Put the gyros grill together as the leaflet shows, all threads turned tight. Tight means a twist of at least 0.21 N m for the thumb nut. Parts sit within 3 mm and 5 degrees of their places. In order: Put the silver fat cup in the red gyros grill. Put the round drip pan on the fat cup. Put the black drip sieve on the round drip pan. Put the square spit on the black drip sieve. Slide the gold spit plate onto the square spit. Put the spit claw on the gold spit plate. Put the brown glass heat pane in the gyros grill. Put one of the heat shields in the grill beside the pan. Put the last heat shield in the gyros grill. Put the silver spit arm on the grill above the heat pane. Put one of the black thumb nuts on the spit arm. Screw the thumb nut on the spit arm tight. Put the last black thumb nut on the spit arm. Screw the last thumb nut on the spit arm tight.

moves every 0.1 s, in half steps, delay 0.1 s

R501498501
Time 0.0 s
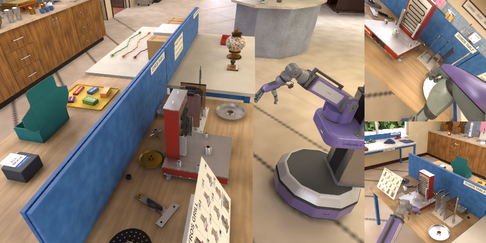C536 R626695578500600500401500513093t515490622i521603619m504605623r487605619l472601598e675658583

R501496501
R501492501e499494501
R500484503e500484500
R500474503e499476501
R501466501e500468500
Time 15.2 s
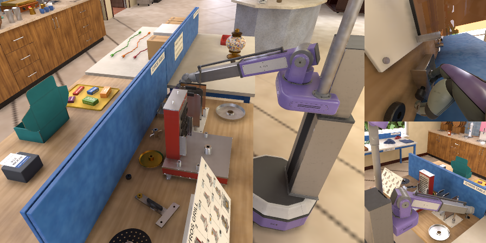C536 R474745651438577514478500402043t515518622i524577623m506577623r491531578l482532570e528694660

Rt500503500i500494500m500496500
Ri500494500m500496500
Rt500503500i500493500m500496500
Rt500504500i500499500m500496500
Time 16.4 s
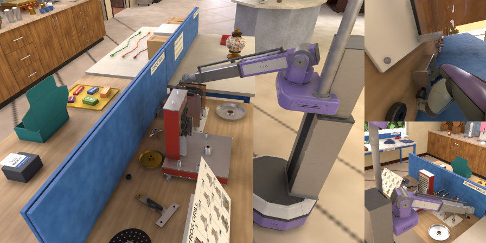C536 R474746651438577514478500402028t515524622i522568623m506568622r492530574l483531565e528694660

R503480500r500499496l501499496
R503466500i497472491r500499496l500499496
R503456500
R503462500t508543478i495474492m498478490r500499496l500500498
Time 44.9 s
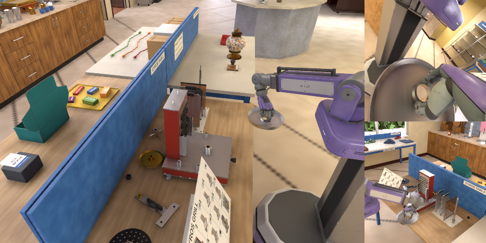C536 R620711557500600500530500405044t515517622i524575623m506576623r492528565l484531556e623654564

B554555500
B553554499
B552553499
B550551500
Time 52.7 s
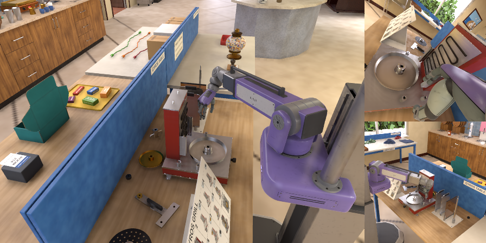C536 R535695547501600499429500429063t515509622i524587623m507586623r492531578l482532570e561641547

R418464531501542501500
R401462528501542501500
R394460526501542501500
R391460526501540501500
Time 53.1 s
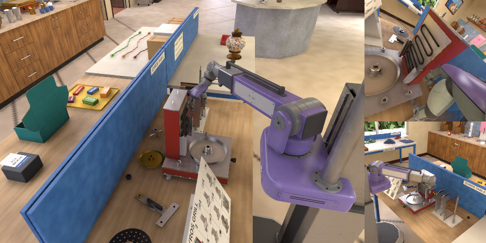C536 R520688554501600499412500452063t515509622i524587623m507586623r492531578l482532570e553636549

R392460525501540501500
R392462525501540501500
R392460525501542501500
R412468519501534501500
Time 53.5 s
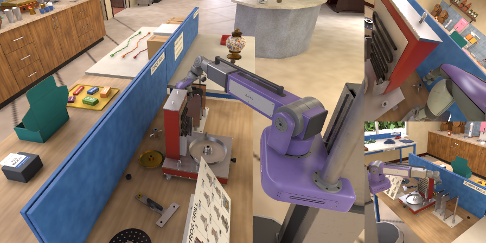C536 R499680560501600499402501478063t515509622i524587623m507586623r492531578l482532571e538629549

R453482510
hold
hold
R501500499501500501500
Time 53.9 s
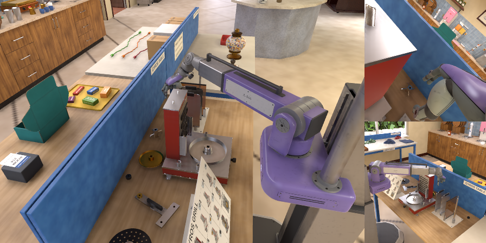C536 R487676563501600499400501493063t515509622i524587623m507586623r492531578l482532571e529626548

hold
hold
R462484501500516500500t500501500i500499500m500499500
R426470500500532500500
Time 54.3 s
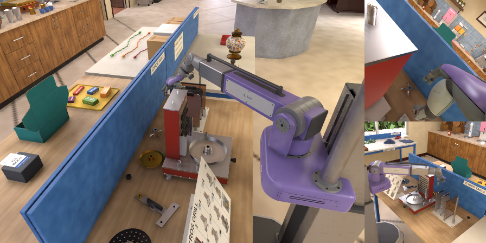C536 R487676563500600500400500494063t515509622i524587623m507586623r492531578l482532571e529626548

R407462482500540500500
R417464458501540501500
R431468427501538501500
R448472405501534501500
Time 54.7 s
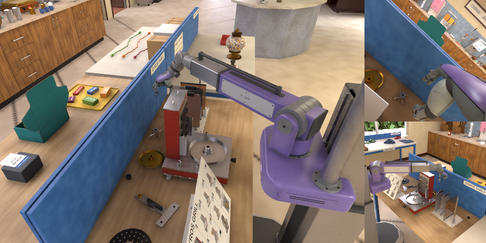C536 R472670560500600499402500517061t515509622i523586623m507586623r492531578l482532571e516621540

R464476392500530500500
R475480387500528500500
R478484384500526500500
R480484385500526500500
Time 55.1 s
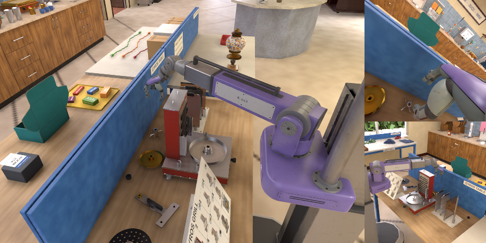C536 R463666540500600500408500539061t515510622i523586623m507586623r492531578l482532571e510617517

R478482387500526500500
R478482387499526501500
R478484387499524501500
R478484387500524500500
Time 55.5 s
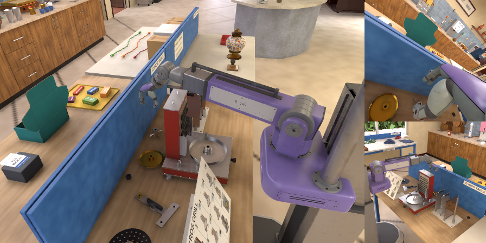C536 R458663517500600500416500555061t515510622i523586623m507586623r492531578l482532571e506615493

R478484387500526500500
R477482385500526500500
R478482387497526500500
R478482387497526500500
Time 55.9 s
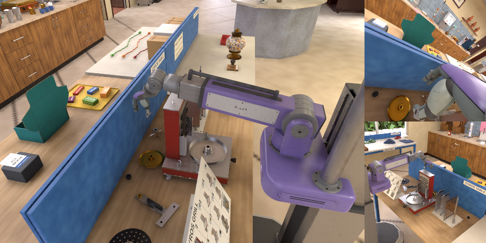C536 R454660494500600501427499569061t515510622i523586623m507586623r492531578l482532571e501612470

R477484388499526499500
R477484388500526500500
R477484388500524500500
R479482388499524501500
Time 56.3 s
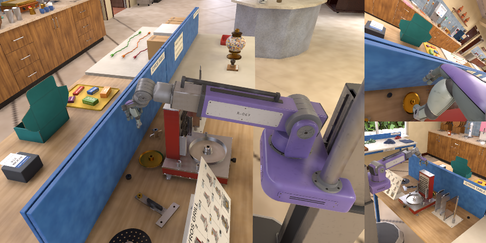C536 R448656471500600500441500581061t515510622i524586623m507586623r492531578l482532571e493610449

R478482387497526500500
R478482390499526499500
R478484392499524499500
R481486398499522499500
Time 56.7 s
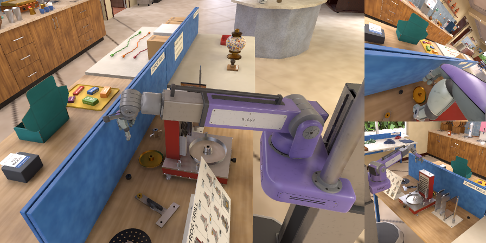C536 R444653449500600500456500590061t515510622i523586623m507586623r492531578l482532571e484607428

R486488421499518499500
R490490445500512500500
R496494476499506501500
hold
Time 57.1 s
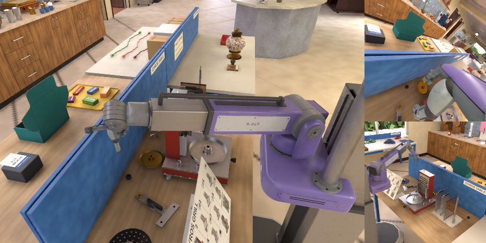C536 R440651432500600501468499595061t515510622i524586623m507586623r492531578l482532571e477605412

hold
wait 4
R503498503
hold
hold
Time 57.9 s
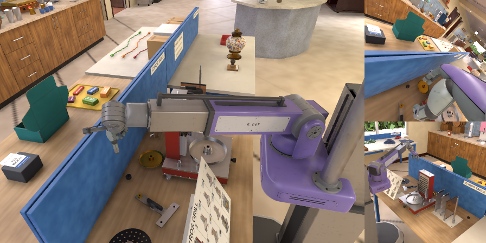C536 R440651431500600500469500595061t515510622i524586623m507586623r492531578l482532571e477604411

R503498503
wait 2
B500504500
B500516500
B500533500
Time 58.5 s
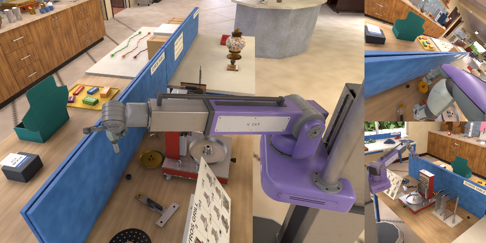C536 R440651431500600500469500595061t515510622i524586623m507586623r492531578l482532571e477604411

B500546500
B499550500
B499545500
B500532500
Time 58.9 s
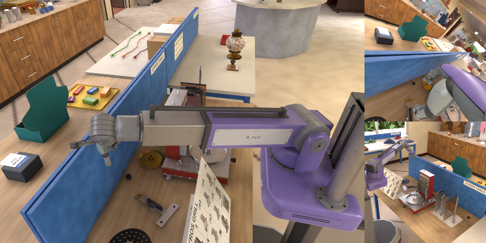C536 R436651412500600500469500595061t515510622i524586623m507586623r492531578l482532571e473604395

B500515500
hold
hold
hold
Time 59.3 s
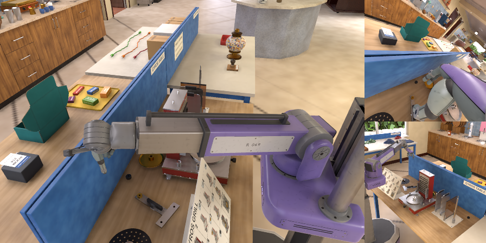C536 R435651407500600500469500595061t515510622i524586623m507586623r492531578l482532571e472604387

hold
hold
hold
hold
R506514497500508500500
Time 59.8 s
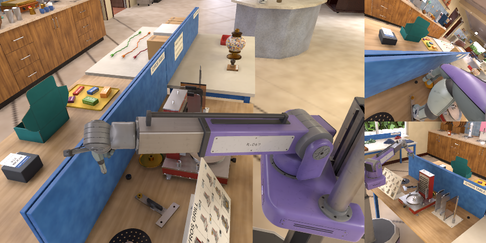C536 R435651407500600500469500595061t515510622i524586623m507586623r492531578l482532571e472604387

R509532492500516500500
R510554485500526500500
R513566482500532500500
R516576479500538500500
